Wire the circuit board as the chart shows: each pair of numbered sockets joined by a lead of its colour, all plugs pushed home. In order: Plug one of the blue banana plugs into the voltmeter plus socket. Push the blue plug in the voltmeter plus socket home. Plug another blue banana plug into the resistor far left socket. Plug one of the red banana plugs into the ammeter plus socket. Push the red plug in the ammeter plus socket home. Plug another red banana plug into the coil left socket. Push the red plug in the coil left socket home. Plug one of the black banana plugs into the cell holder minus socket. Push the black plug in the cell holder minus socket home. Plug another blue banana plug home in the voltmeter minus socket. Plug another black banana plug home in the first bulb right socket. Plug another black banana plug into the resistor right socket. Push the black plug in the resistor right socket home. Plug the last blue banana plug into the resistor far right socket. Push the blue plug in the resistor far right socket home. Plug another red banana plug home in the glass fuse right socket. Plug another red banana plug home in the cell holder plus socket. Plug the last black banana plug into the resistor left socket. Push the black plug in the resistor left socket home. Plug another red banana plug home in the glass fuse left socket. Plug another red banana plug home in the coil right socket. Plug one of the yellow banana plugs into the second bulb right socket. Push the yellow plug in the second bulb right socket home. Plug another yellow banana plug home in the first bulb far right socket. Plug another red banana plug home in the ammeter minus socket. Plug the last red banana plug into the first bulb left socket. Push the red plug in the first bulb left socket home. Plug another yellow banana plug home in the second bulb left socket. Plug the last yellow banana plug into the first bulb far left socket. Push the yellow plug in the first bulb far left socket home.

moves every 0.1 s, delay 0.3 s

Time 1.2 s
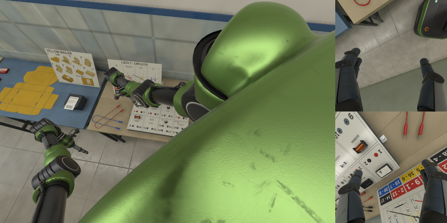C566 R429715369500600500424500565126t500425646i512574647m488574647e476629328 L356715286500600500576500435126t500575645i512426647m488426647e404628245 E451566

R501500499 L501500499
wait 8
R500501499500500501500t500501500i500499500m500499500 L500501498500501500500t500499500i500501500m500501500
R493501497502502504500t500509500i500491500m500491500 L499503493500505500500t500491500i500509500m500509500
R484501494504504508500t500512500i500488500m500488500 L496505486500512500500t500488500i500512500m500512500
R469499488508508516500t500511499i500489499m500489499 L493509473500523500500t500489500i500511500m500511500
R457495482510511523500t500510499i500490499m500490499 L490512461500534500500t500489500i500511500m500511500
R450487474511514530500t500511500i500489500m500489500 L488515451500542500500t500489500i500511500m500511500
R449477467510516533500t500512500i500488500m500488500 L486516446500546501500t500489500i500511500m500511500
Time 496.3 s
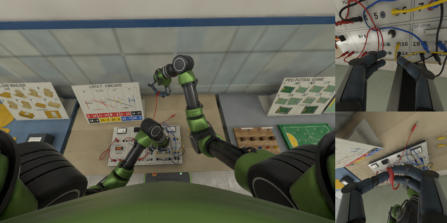C562 R486649356476596485592517466006t500488628i512511631m488512630e540645290 L483695290473595485595524480025t500522646i512481647m488481647e435656231 E500562

R482538486494498472500 L471467538543510489500
R482537485494498472500 L470466543544508494500
R483533485494497472500 L471466547545508498500
R486529486494497475500 L474467550545508502500
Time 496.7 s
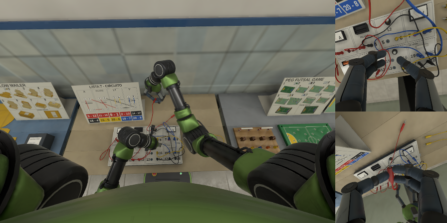C562 R481663352507597478593486466006t500488628i512511631m488512630e532643290 L476683300500595532595510471023t500521645i512481647m488481647e431649210 E500562

R490521489496497481500 L482472553543510505500
R494513493497498488500 L491480553539511507500
R497507497 L502493548531511506500
L508506538522510505500
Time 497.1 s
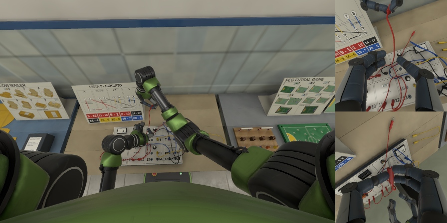C562 R476674348536589472585456471006t500488628i512511631m488512630e522639292 L467672316507569572593522470023t500521645i512481647m488481647e441643196 E500562

L509514525
L507517514506504501500
L504514506
L502509502
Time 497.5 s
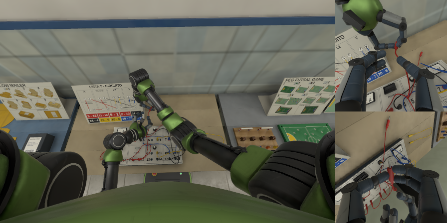C562 R475676346543585471582449473006t500488628i512511631m488512630e518637292 L467668330513544589588537469023t500521645i512481647m488481647e446645200 E500562

L501505500
hold
hold
Lt500500501
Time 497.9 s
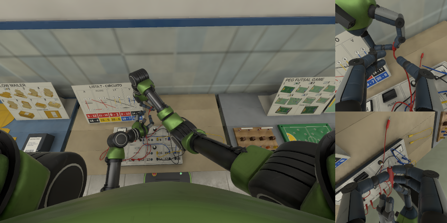C562 R475676347543585471582449473006t500488628i512511631m488511630e518637292 L468672334516539591586540468023t500521645i512481647m488481647e445647203 E500562

hold
hold
hold
hold
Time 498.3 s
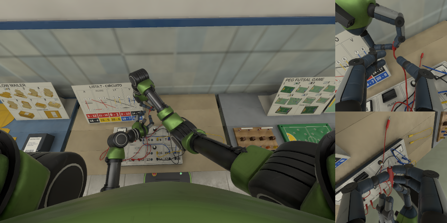C562 R475676346543585471582449473006t500488628i512511631m488511630e518637292 L468673334516539591586539468023t500521646i512481647m488481647e445647203 E500562

R501501498
hold
Lt500500499
R501500499
